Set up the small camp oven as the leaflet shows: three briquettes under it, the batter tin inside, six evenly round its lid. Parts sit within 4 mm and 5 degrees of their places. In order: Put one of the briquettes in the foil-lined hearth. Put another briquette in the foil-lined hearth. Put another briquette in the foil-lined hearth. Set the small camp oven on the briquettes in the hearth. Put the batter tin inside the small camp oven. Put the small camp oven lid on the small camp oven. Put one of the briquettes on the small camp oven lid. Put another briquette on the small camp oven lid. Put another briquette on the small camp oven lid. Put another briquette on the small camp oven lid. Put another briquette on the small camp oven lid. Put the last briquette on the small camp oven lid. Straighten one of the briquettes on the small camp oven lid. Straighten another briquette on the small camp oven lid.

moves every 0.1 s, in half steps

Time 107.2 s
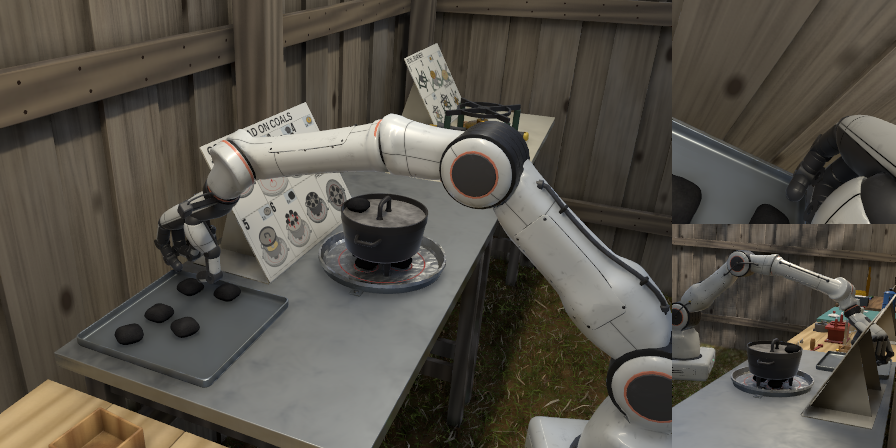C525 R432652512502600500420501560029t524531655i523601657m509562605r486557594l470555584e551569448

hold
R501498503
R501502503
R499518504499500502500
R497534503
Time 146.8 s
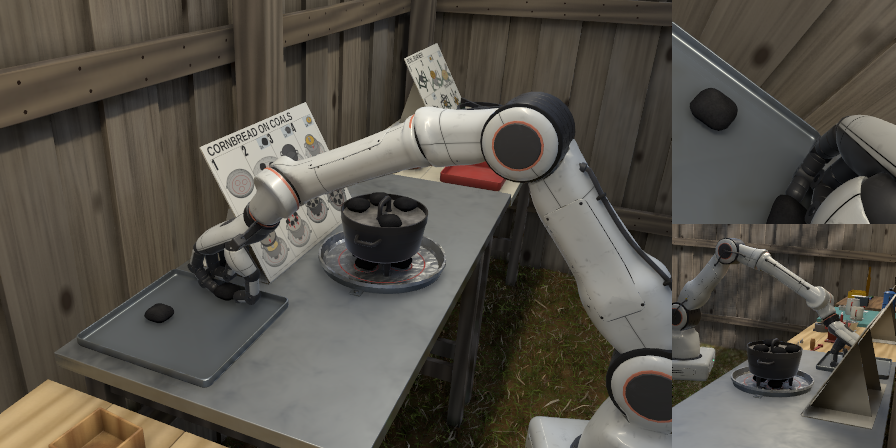C525 R450661508503600507414499550022t523536654i524597655m509561600r486557589l470556580e562558444

Rr500501496l501501497
R503500497m500500496r500501496l500501497
R503490497m500500496r500501496l500501497
R503478497
R501462496m500501496r500501496l500501497
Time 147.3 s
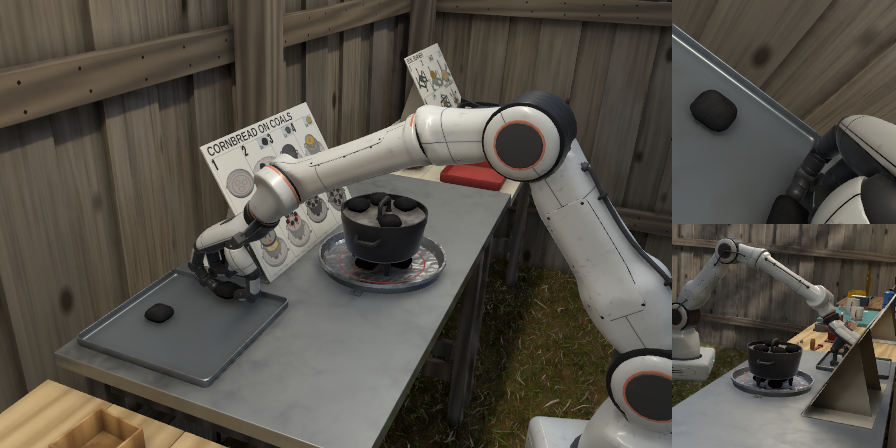C525 R450659508504600507414500550022t523536654i524597655m509562593r486558583l470558575e563558443

R498456493
R494458492
R495466490m500502498r499502498l500500499
R498478493
hold
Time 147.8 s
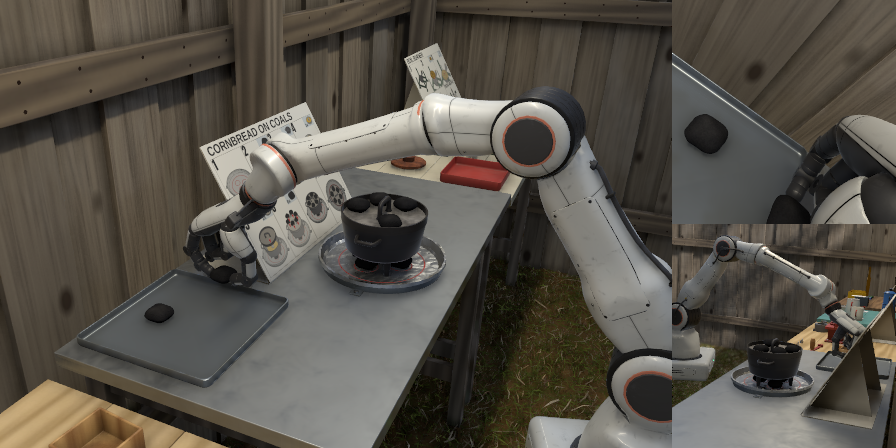C525 R449650506504600507414500550024t523536654i524597655m509564589r486560580l469559572e565556441

hold
hold
R503474499
R503448499
R506422502
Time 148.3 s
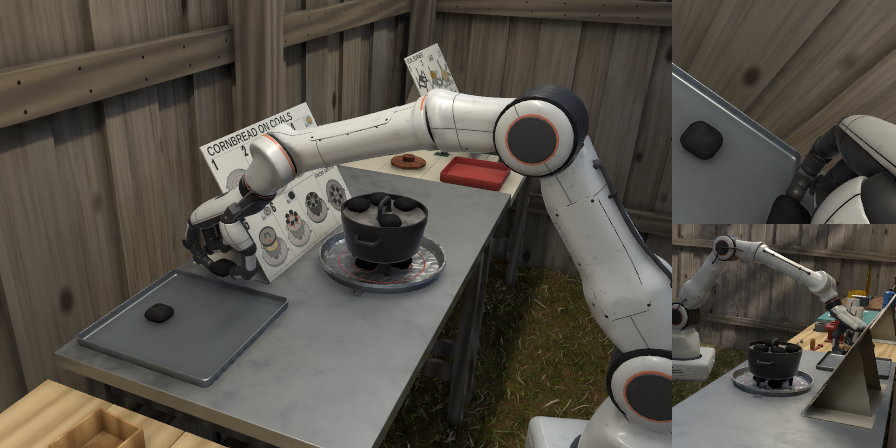C525 R449645506504600507414500550024t523536654i524597655m509565589r485560579l469559572e566555441

R511412504
R529414514500504500500
R553430525497510501500
R576450537497514501500
R590466545497516501500
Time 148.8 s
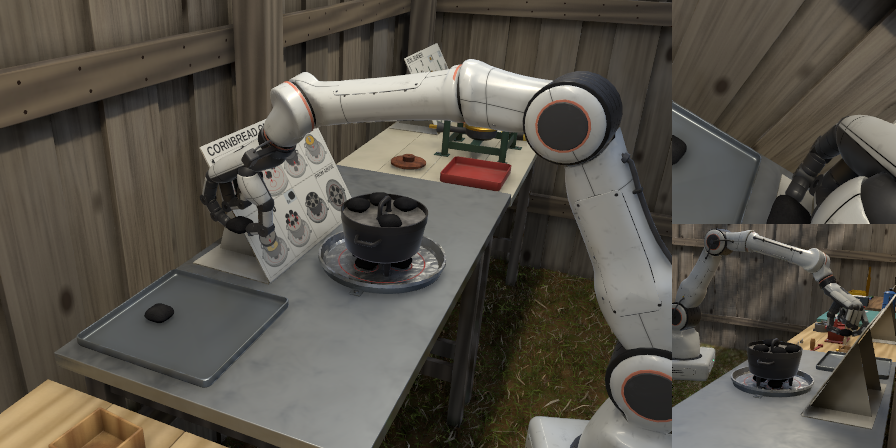C525 R460626512503600506417499556024t523536654i524597655m509565589r485560579l469559572e575550438

R599482550497516501500
R603490551496518501500
R601496551496518501500
R603496551497518501500
R601496551498518499500
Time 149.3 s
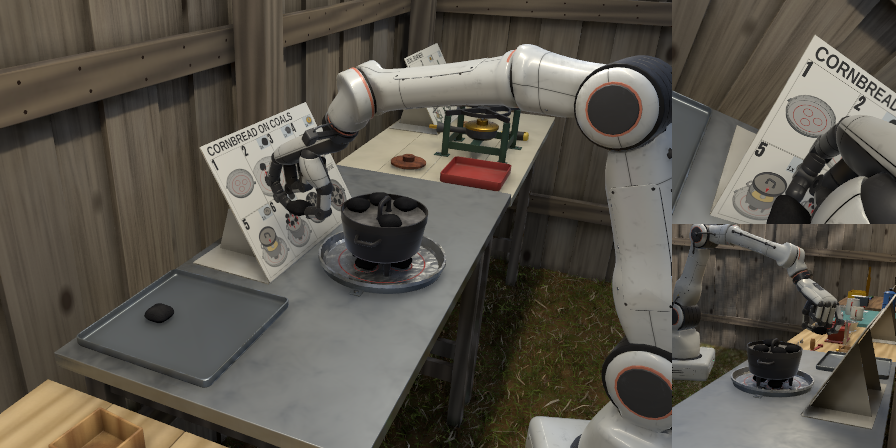C525 R487623525500600502427499568024t523536654i524597655m509565589r485560579l469559572e589544435

R599498550498518499500
R595500549496516499500
R590502545496516499500
R574508537498514499500
R553512525501510498500
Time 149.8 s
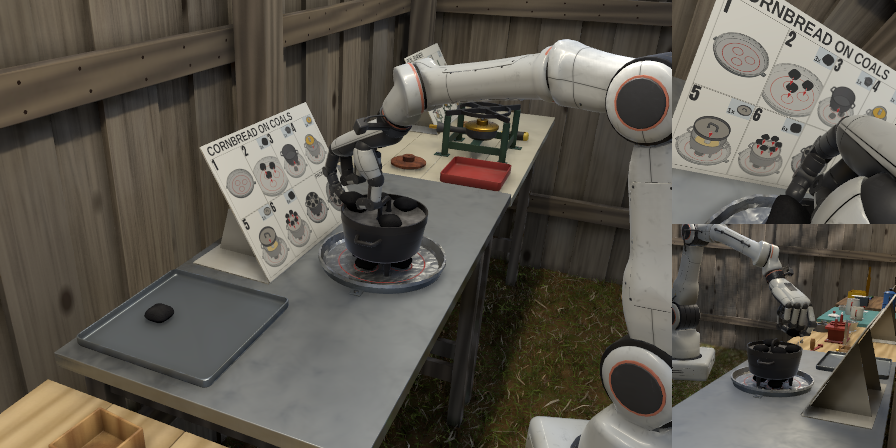C525 R511623537499600499438500579024t523536654i524597655m509565589r485560579l469559572e597542432

R528510512
hold
R500500500
hold
hold
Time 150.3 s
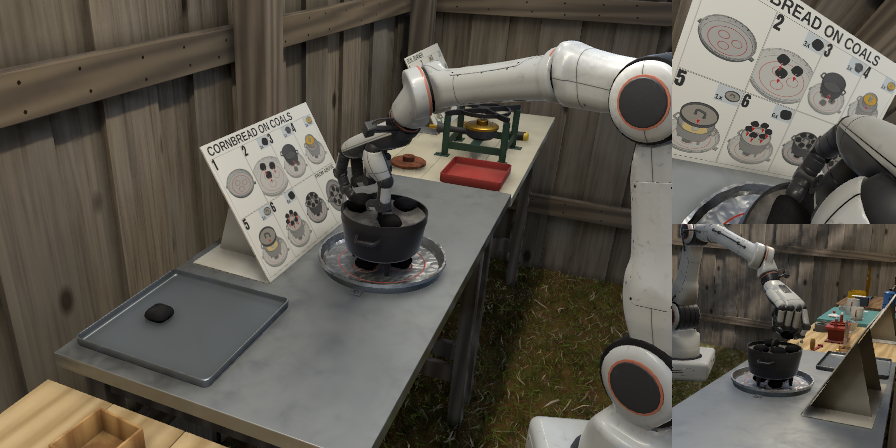C525 R514625539500600500440500580024t523536654i524597655m509565589r485560579l469559572e598542432

hold
hold
R499498497
hold
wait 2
R503514497
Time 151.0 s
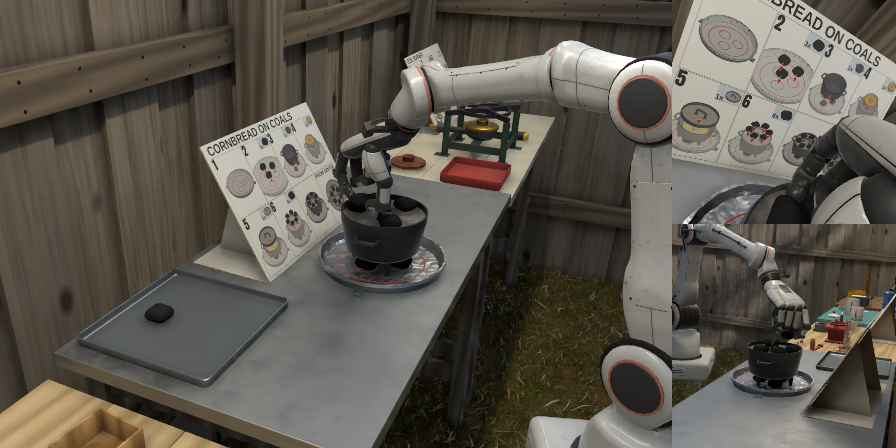C525 R514625539500600500440500580024t523536654i524597655m509565589r485560579l469559572e597542432

R503528497
R503532497
R501524498499502502500
R501518498
R501512498500500500500t500503500i500497500r500501500
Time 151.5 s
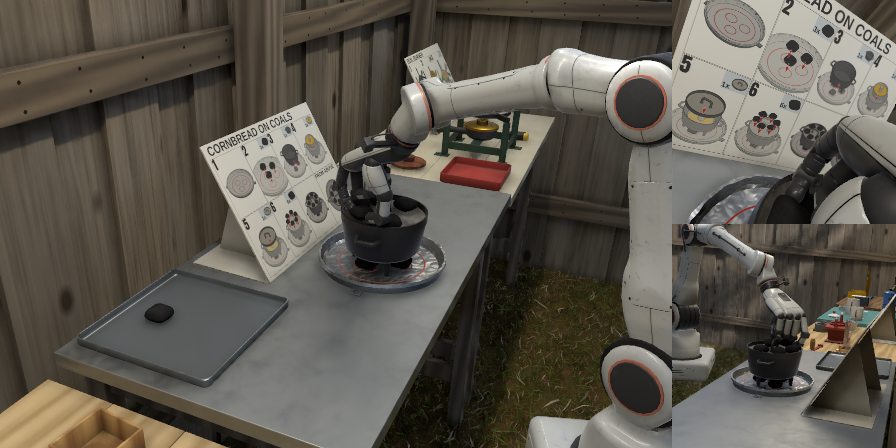C525 R514632538500600499440500580024t523536654i524597655m509565589r485560579l469559572e597543433

Rt500501500i500499500
Rt500499500i500501500r500499500
Rr500499500
Rt500498499i500501499
Rt500499500
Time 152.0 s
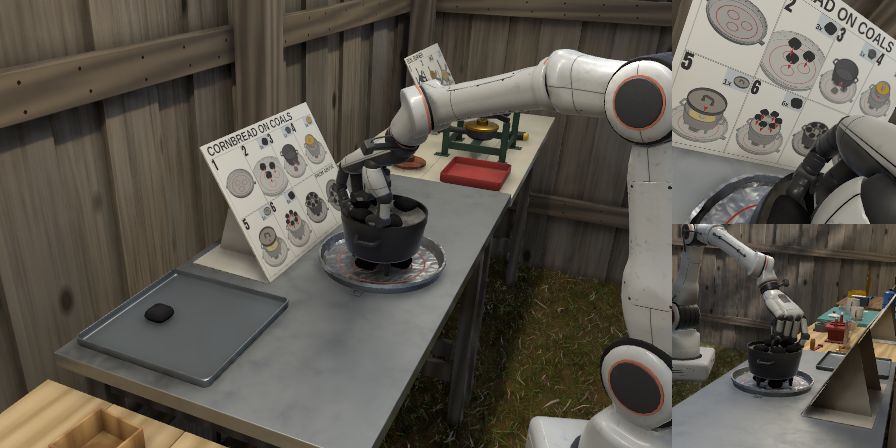C525 R514633538500600499440501580026t523534654i524599656m509565589r486560580l469559572e597543433

Rt500499500
hold
hold
R500476500
R499454497
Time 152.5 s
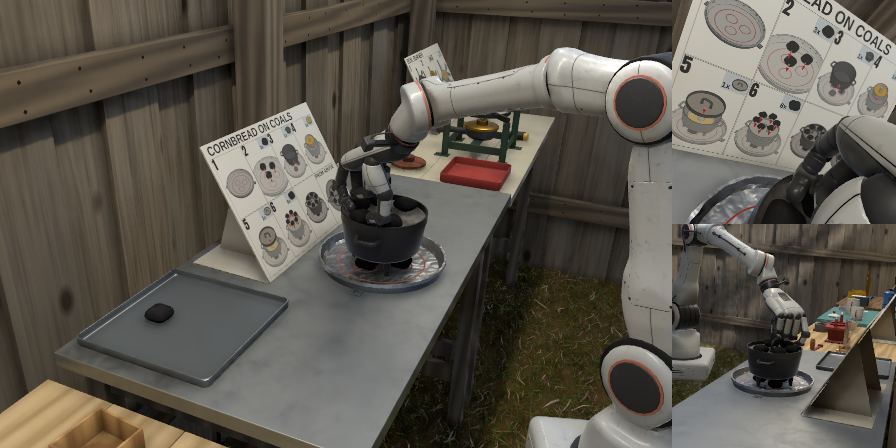C525 R514629538500600499440500580027t523534654i524599655m509565589r486560580l469559572e597543433

R494438494t500499500i500500501m500498506r500500504l501498504
R481440487500496500500t500498501i500502502m500497510r500499505
R457458476500492500500m500497511r500498510l501497505
R434484464500490500500i499502501m500500509r500498508l501499506
R419504454500488500500t500499501m500501506r500499506
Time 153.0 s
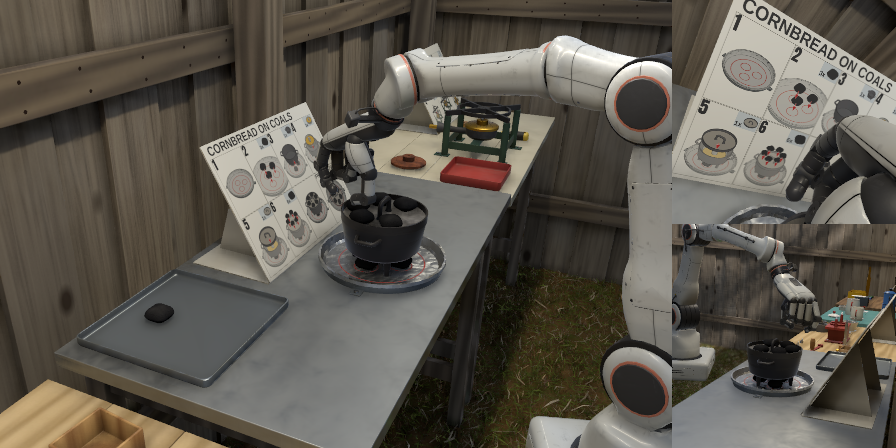C525 R503619532500600500436500577028t523532655i523601657m509562602r486557590l470556580e596543432

R412512450500488500500m500501504r500500503l500500504
R406514448499486502500r500500503
R406516448499486502500l500500503
R408516448499486502500m500500501
R408518448499486502500l501500502
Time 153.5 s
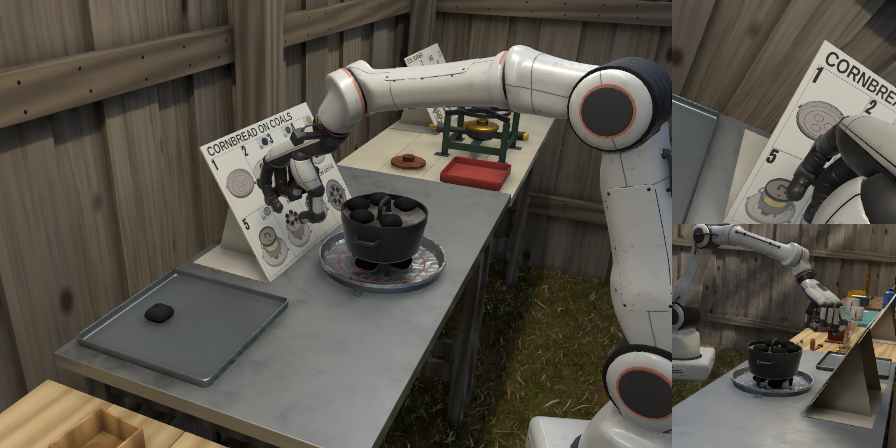C525 R478624519501600499426501568030t523531656i523602657m509562605r486557594l469556584e586545436

R410522449499486502500
R412526450501488503500
R412532450501488504500
R415538453499486504500
R417542454499488504500
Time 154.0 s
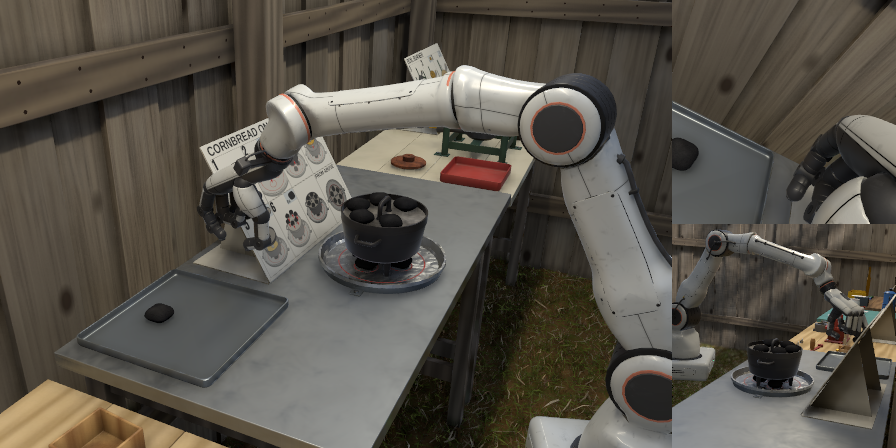C525 R453633506501600499419501558030t523531656i523602657m509562605r486557594l470556585e572551439

R417544454501488503500
R417544454501488503500
R417544454499488504500
R422544457499488504500
R429542462501490504500
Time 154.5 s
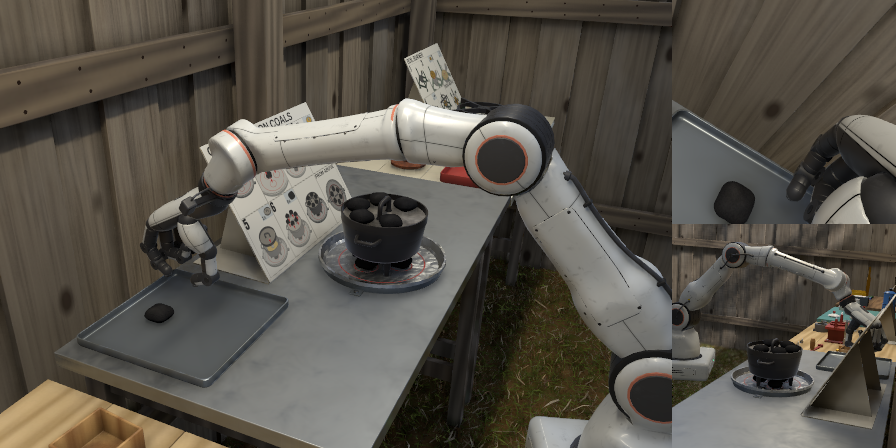C525 R431645494502600499413502549030t523531656i523602657m509562605r486557594l470556585e556562441

R443540469501492504500
R463534478501494504500
R482518490
R496504499
R501496503499500502500
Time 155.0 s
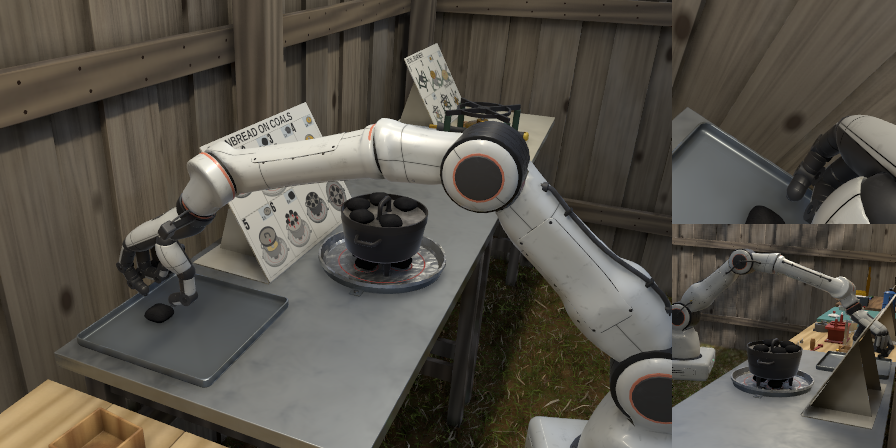C525 R423651490500600500411500545030t523531656i523602657m509562605r486557594l470556585e549568441

hold
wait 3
R504496501
hold
hold
hold
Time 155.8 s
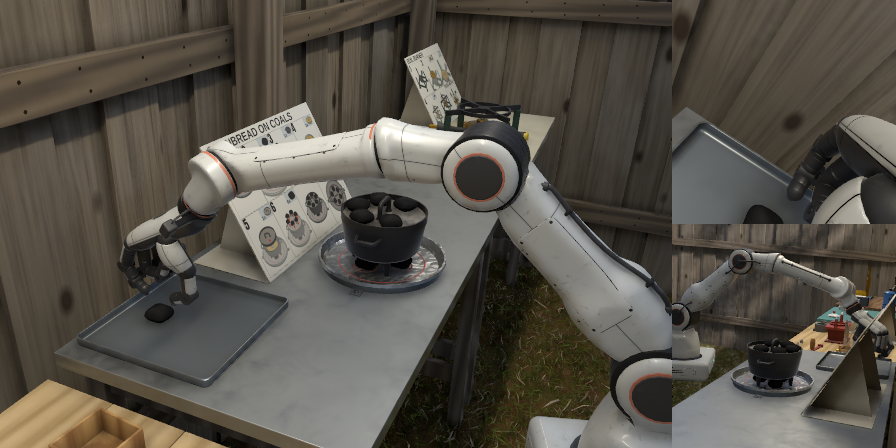C525 R423651490500600500411500545030t523531656i523602657m509562605r486557594l470556585e550567441

R501518503
R501536503
R501542503
R502532501
R503524499
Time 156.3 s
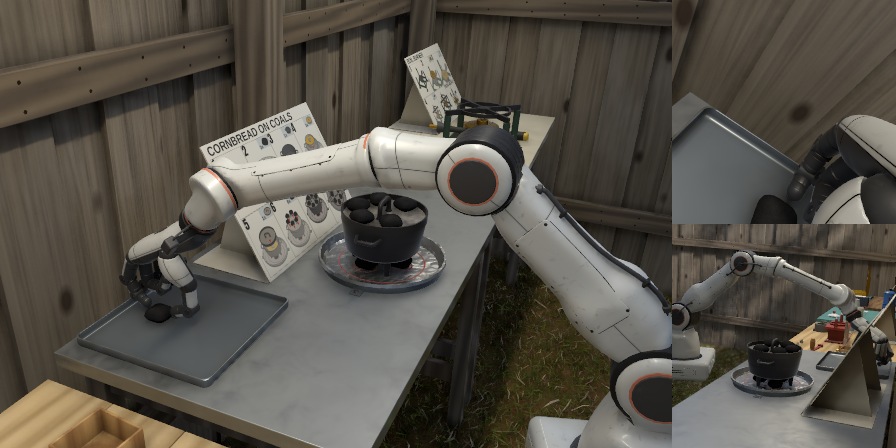C525 R423659491500600499411501545030t523531656i523602657m509562605r486557594l470556585e548569442

R503514499
R502506501
hold
hold
R503504499t501505499i501495500
hold
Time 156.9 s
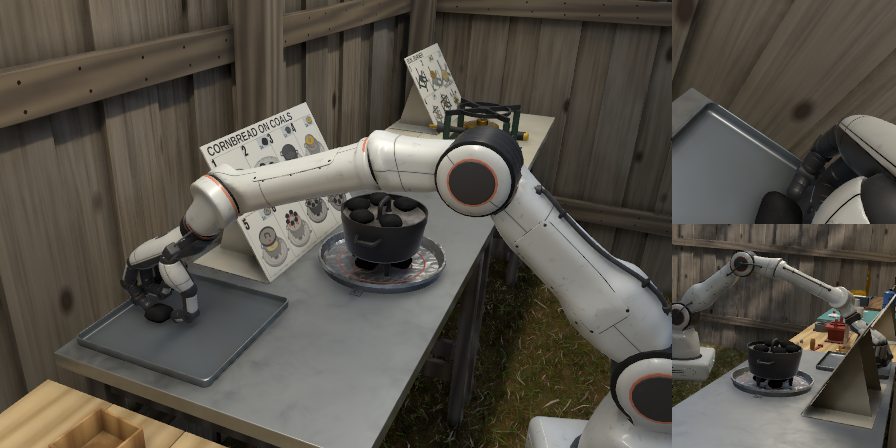C525 R423661491500600500411500545028t523532656i523601657m509562605r486557594l470556585e548570442

hold
Rt500497501i500499500
Rt499500500i500498499m500500499r500500499l500500499
Rt499502499i500496498m500499495r500500496l500500496
Rl501500496
Rt501505498i501495499m500500495r500500496l501501496
Rm500500495r500500496l501501496
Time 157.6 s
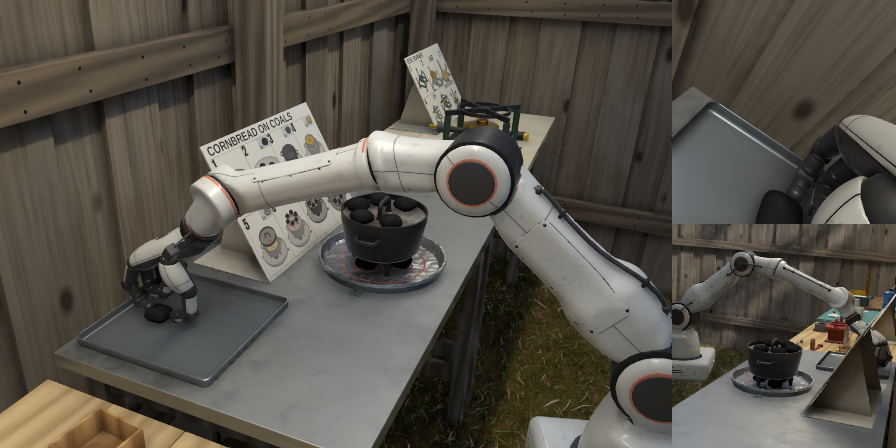C525 R423661491500600500411500545023t523534654i524596655m509561600r486557590l470556581e548570442

Rt501504499r500500496
Rm500500496r500501496l500501497
R503494499m500500496r500501496l500501497
R503484499
R502470501m500500496r499501496l500501497
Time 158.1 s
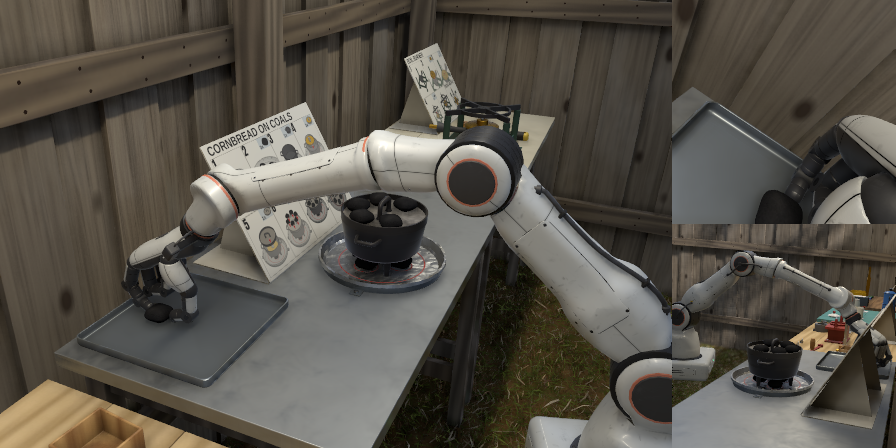C525 R423660491500600499411500545023t524535655i524596656m509562594r486558584l470558575e548569442

R502456501
R503454499m500501497r499501497l500501498
R503460499
R503474499m500502498r500502499l500501499
R500486500
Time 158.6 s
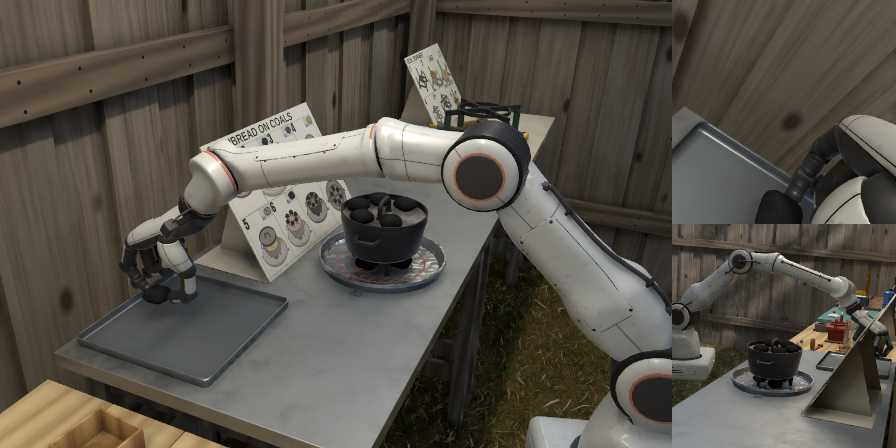C525 R424651491500600500411500545024t524535655i524596656m509563590r486559580l469559573e550567441

hold
Rr500502499
hold
R511494504500502500500
R529486513500510500500
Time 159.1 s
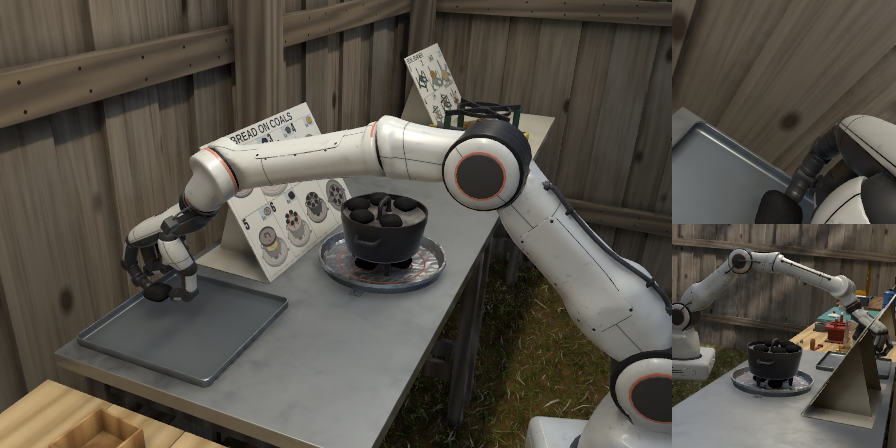C525 R425650491500600499412500547024t524535655i524596656m509564589r486561579l469560572e550567441

R550474522500518500500
R569466527500524500500
R580462533500530500500
R587458535501532498500
R590458538501534496500
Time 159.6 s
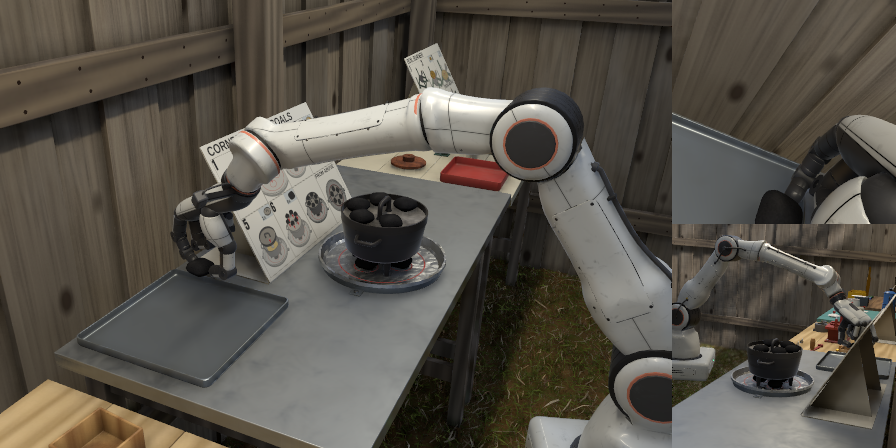C525 R445640500499600500427499568024t524535655i524596656m509564589r486561579l469560572e563556438

R592456539499534496500
R592458539499534496500
R592462539501534496500
R595468538501536496500
R596472540499536496500
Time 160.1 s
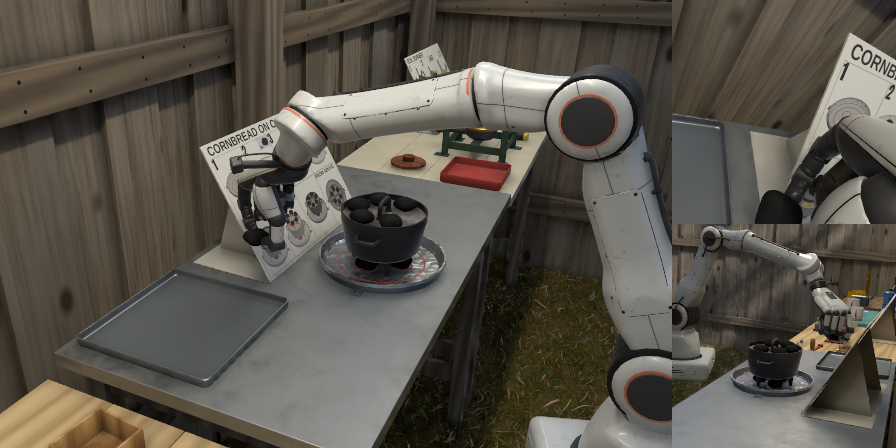C525 R470631510499600500453500588024t524535655i524596656m509564589r486561579l469560572e578548434

R598476541499536496500
R596478540499536496500
R596478540501536496500
R596480540501536496500
R596480540499536496500
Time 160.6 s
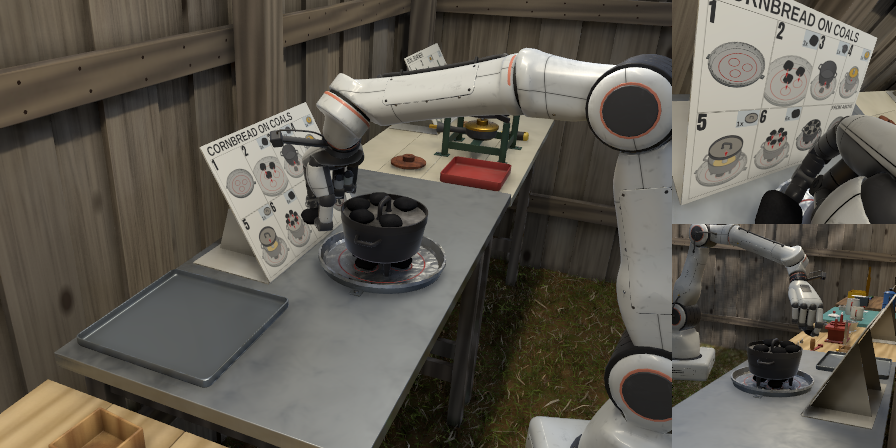C525 R493625520499600500481500598024t524535655i524596656m509564589r486561579l469560572e589544430

R596480540499536496500
R596480540501536498500
R598480541501538498500
R598482541499538496500
R596486540499536496500
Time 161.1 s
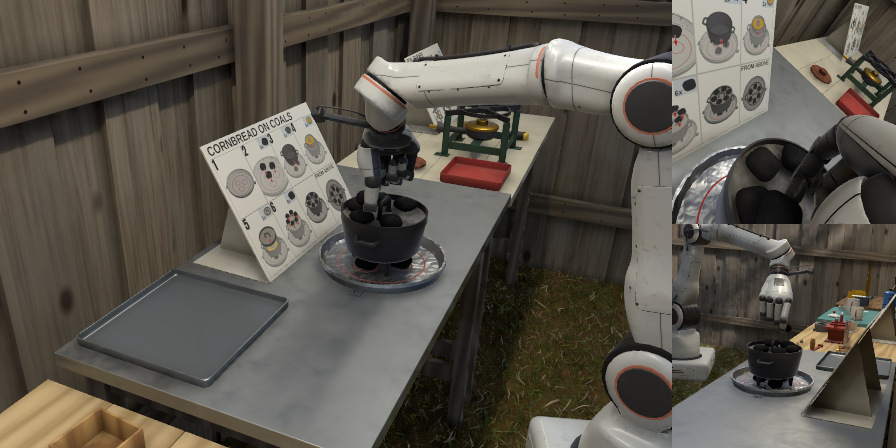C525 R522620532499600500519501598024t524535655i524596656m509564589r486561579l469560572e596542429

R592494539499534496500
R587506537499534496500
R572520530501528496500
R551528522501520498500
R531524513501512498500
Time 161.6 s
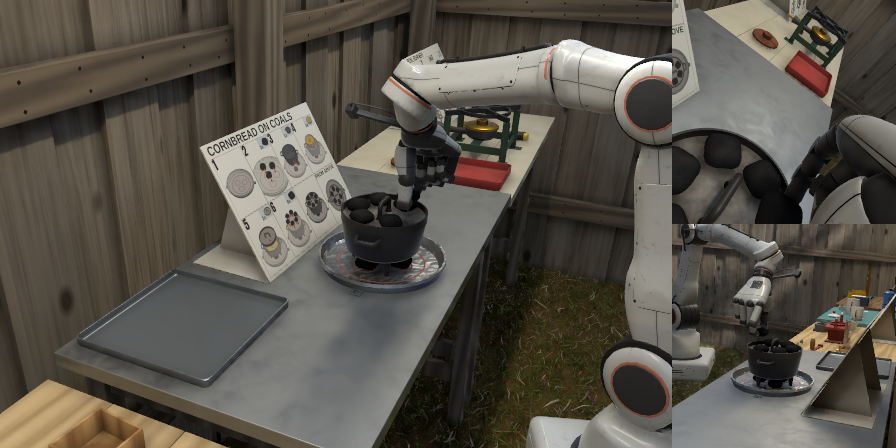C525 R541624541499600500542501591024t524535655i524596656m509564589r486561579l469560572e598542430

R513514505
R504502499
hold
hold
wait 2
R499500497
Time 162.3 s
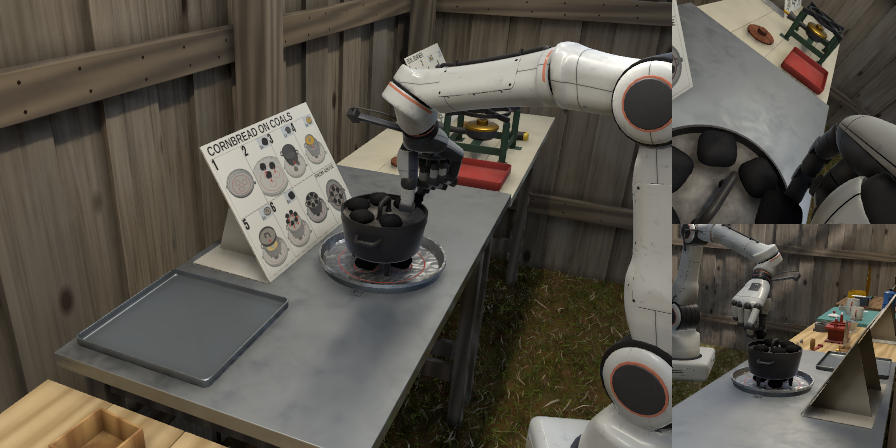C525 R542625541500600500543500590024t524535655i524596656m509564589r486561579l469560572e597542430

hold
hold
hold
R503512499500502500500
R503526497500504500500
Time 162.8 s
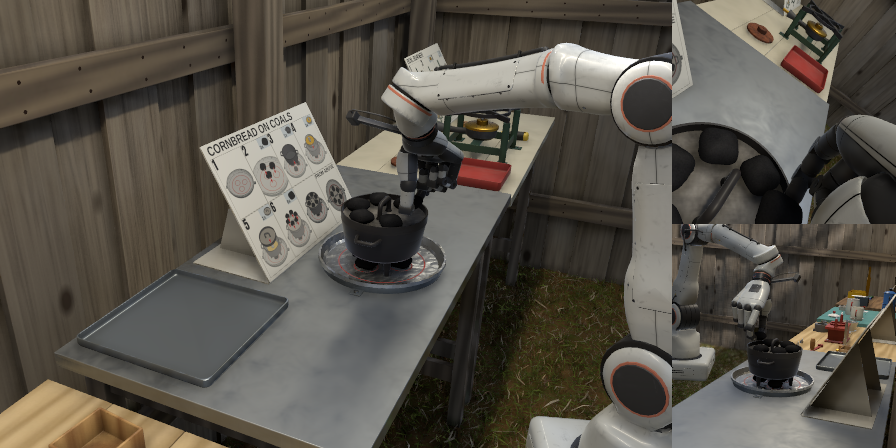C525 R542627541500600500544500590024t524535655i524596656m509564589r486561579l469560572e597542431

R503528497
R501522496
R501516498
R501512498t500503499i500497499
Rt500501500i500499500
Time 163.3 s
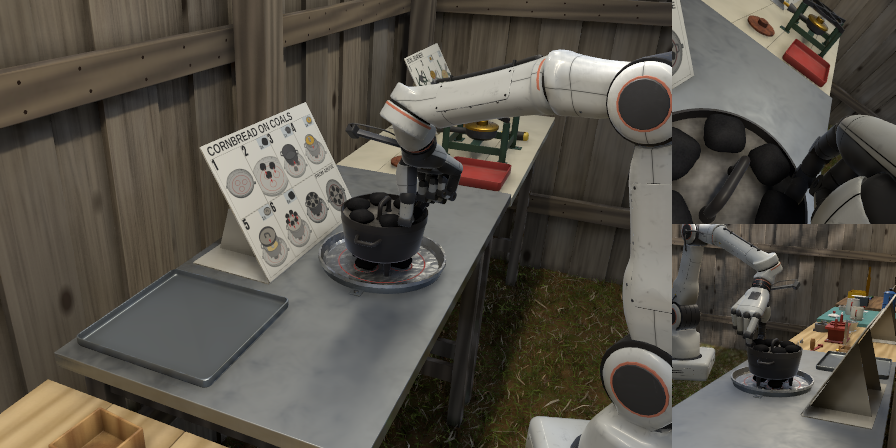C525 R542632540500600500545500590024t524534654i524596656m509564589r486561579l469560572e596542431

Rt500499500i500501500
Rt500499500
Rt500498500i500502500
Rt500498500i500502500
Rt500498500
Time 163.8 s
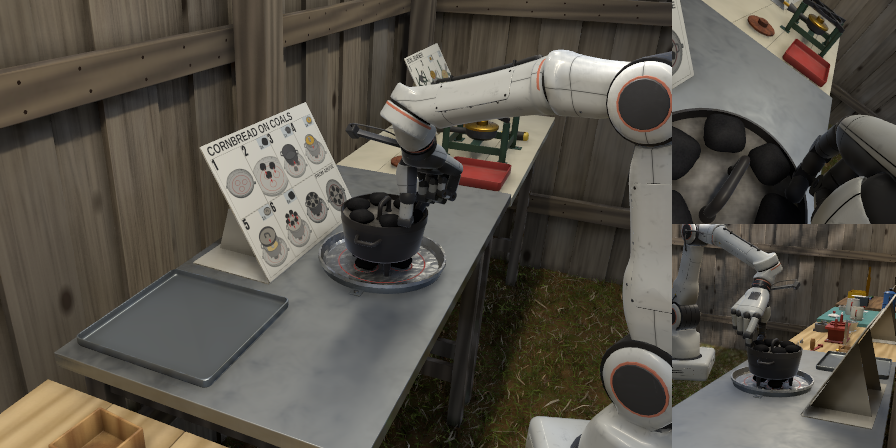C525 R542632540500600500545500590028t524532655i524599656m509564589r486561579l469560572e596542431

hold
Rt500498500
Rt499498500
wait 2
R502478501500498500500
R502454501500494500500
R503440503500484500500t500501500i500501500m500499505r500499502l500499502
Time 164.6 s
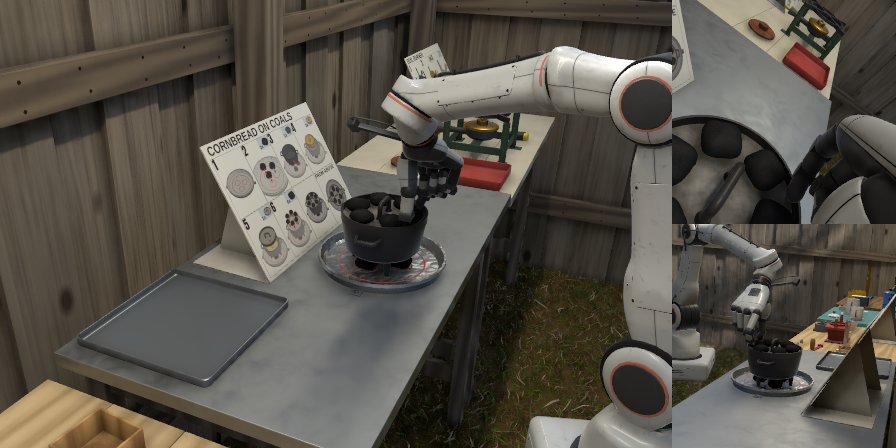C525 R542628540500600500543500590030t523530654i524599656m509564589r486561579l469560572e597542430

R506440508500474500500t500502500m500498510r500496508l501497507
R507450511500466500500m500498512r500498506l501498505
R506462513502464501500t500499502i499502502m500499510r500498509l501498507
R507472511502464501500t496494512i498508512m500500506r500499507l500500504
R507476511500464500500t498491518i498509520m500500504r500499506l500500502
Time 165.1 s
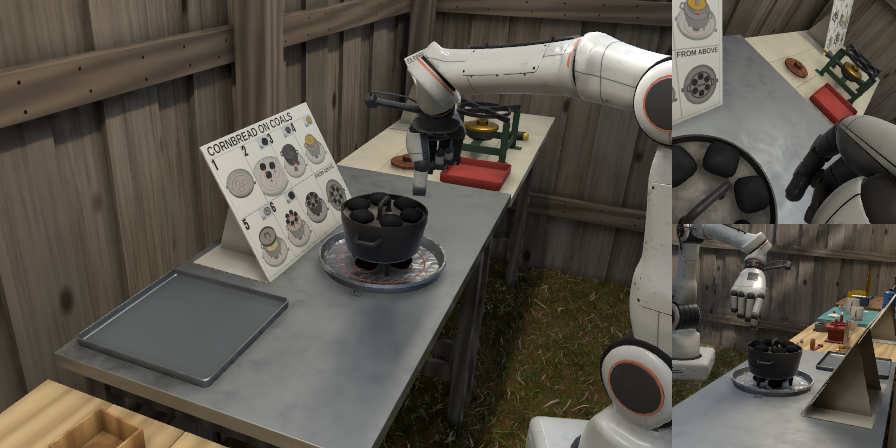C525 R543616544501600500514500599031t522530658i523603661m509561603r486558590l469557581e602541426

R507478511499464502500t502485518i499515517l500500502
R506480513501464503500t503486510i500510508r500500502
R509480512501464503500t501490504i500510502
R507480511501464503500t501494501l501499501
R506480513501464503500t501498500l501499501
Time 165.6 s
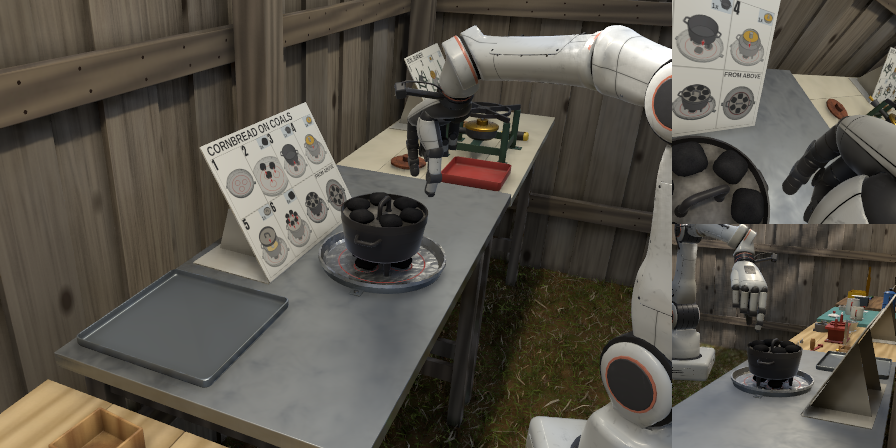C525 R545611547501600499479501598058t523512677i522621678m509561605r486557594l469556583e605541424

R506482513501464503500t499499500l501499501
R506482513501464503500l501500501
R507482511500464500500t498500500
R507480511500464500500l500500501
R507482511499466502500t499500500
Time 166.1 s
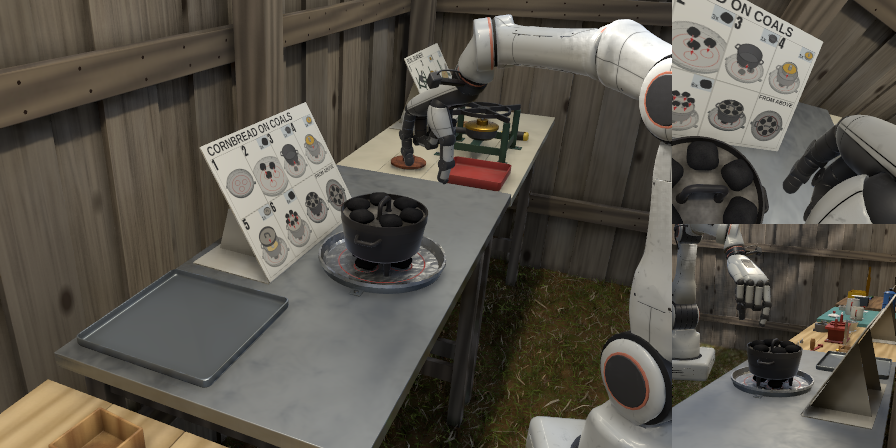C525 R546606550501600500450501587060t522511677i522622678m509561605r486557594l470556584e604541428

R506482513499464502500
R506484513499466502500
R504490506499478502500
R502496501
hold
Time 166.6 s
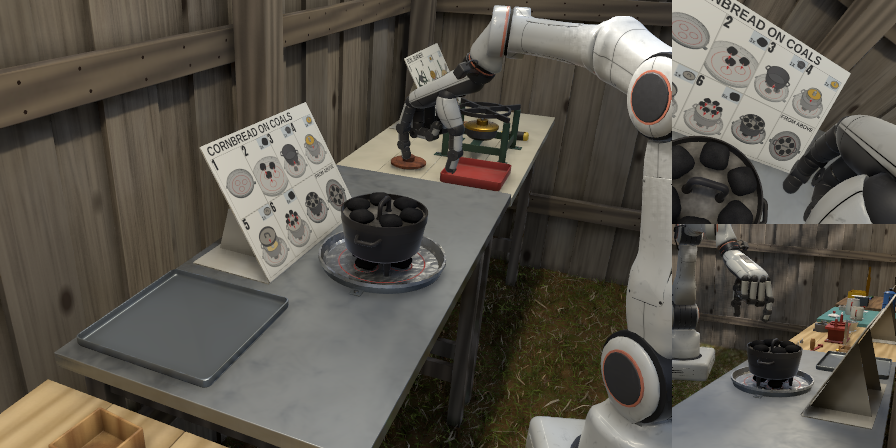C525 R548603553500600500429500570060t521511677i522622678m509561605r486557594l470555585e604542434

hold
hold
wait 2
R499500496
hold
hold
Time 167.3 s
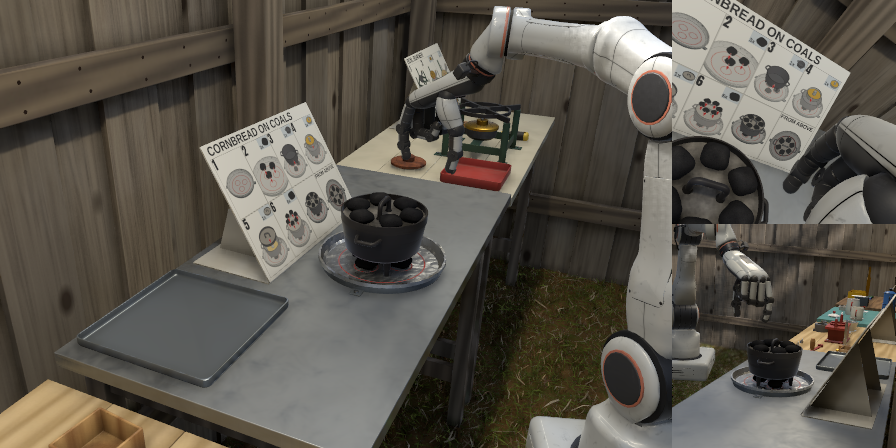C525 R548603553500600500429500570060t521511677i522622678m509561605r486557594l470555585e604542434

R501498498
hold
R491500495500502500500t500506500i500494500
R471502486500506500500t500510499i500488495
R449506476500510500500t500512494i500487492
R431508467501512498500t500511487i501488484
R419512461501514498500t501509485i500495491
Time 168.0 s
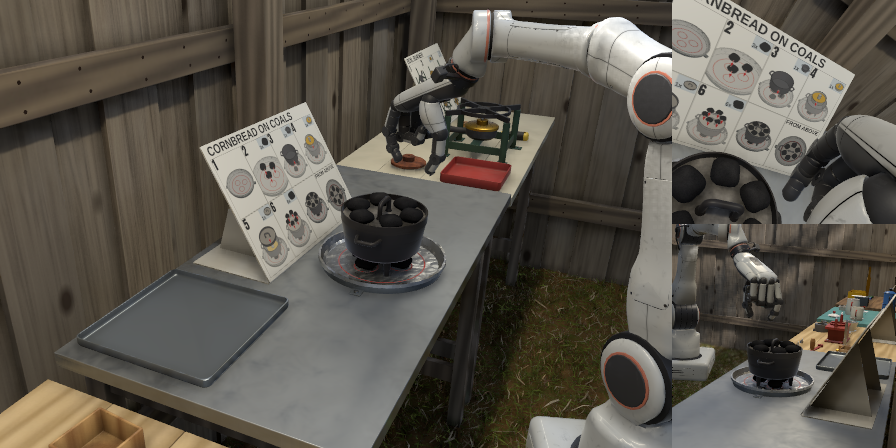C525 R538604548500600499434501575038t521524671i522606668m509561605r486557594l470555585e603542432

R411512458502516501500t500503491i500497491
R411518458502516501500t501504491i500499496
R420526461502514501500t501504493i501498495
R440542470499510502500t501502497
R464560481499506502500t501500499
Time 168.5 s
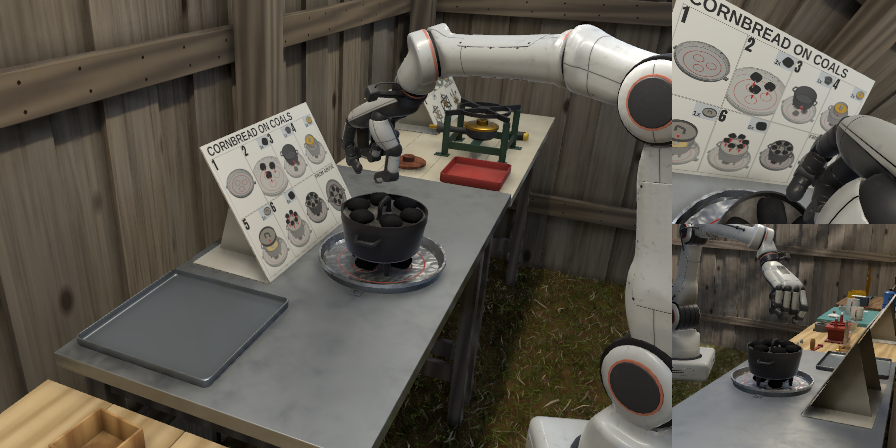C525 R516611539501600500445501583029t523532656i523602658m509561605r486557594l470555585e599542430

R486566493t501499500
R497560497501502503500t500500499
R501540498t499500500
hold
R503500499500500500500
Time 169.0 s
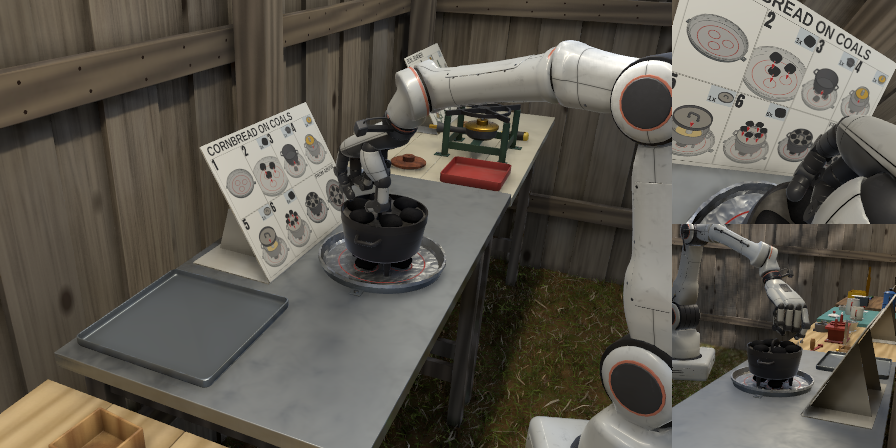C525 R514624538500600500446500584030t523531656i523602658m509561605r486557594l470555585e598542431

hold
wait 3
R502498501
hold
hold
hold
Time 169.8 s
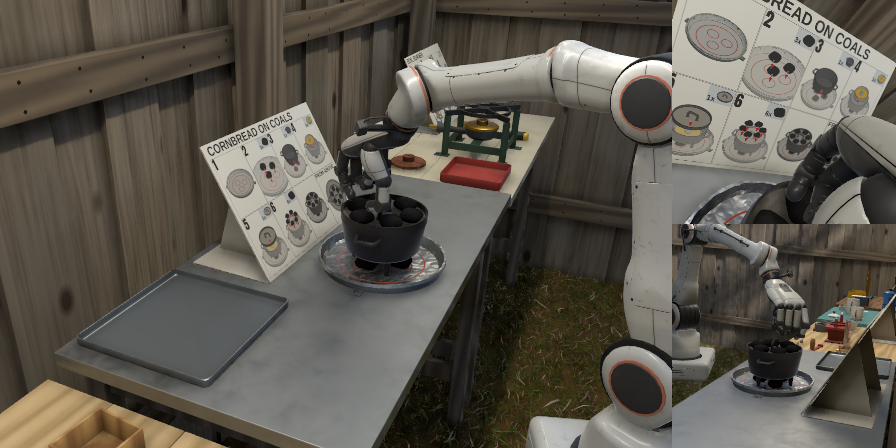C525 R514624538500600500446500584030t523531656i523602658m509561605r486557594l470555585e598542431

R501514498
R501528498
R501532498
R501524498
R501518498
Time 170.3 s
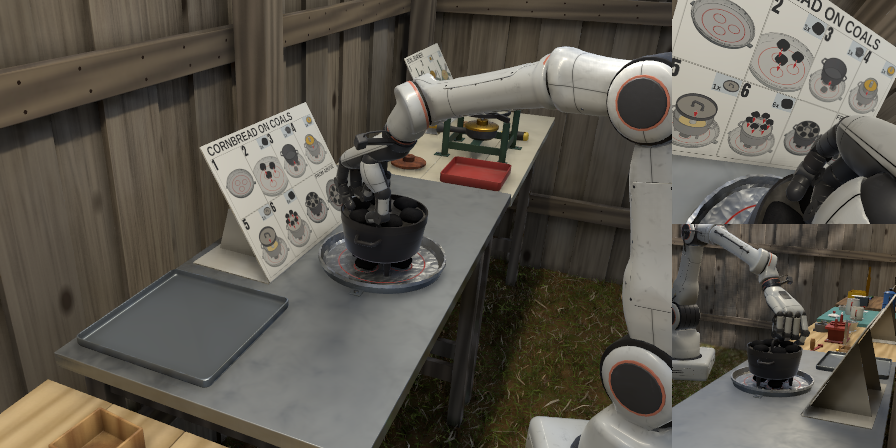C525 R514631538500600500446501584030t523531656i523602658m509561605r486557594l470555585e597542432

R501512498
R500504500
hold
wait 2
Rt501505499i501495499
hold
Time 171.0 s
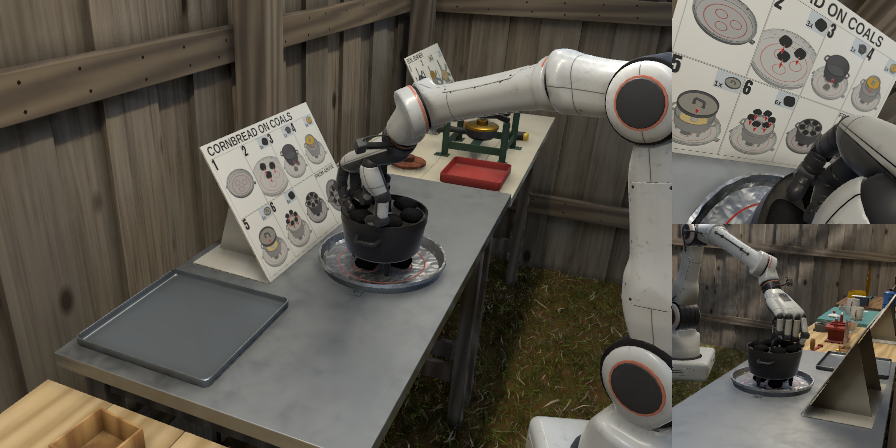C525 R514632538500600500446500584028t523532656i523601657m509561605r486557594l470555585e597543433

hold
R501500498i500496499
Ri500499499
Rt500503499i500497499m500500498r500500497l501500498
Rm500499495r500500496l501500496
Rr500500496
